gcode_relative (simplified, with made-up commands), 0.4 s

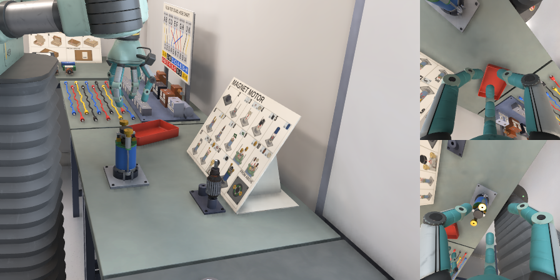R 396 -94 1065, 0 0 -100, -99 -13 0, 74, tips 0 -45 146, 39 22 147, -39 23 147. L 403 180 1001, 0 0 -100, -99 14 0, 30, tips 0 23 146, 20 -12 146, -20 -11 146. Base. Camera 391 -1198 1378, 19 91 -36, 98 -18 8

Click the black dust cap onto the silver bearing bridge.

T1 G91 G1 X-0.2 Y-8.0 Z0.9 A0.0 B0.0 C0.0 S74.8
T2 G91 G1 X0.0 Y-0.4 Z0.1 A0.0 B0.0 C0.0 S29.9
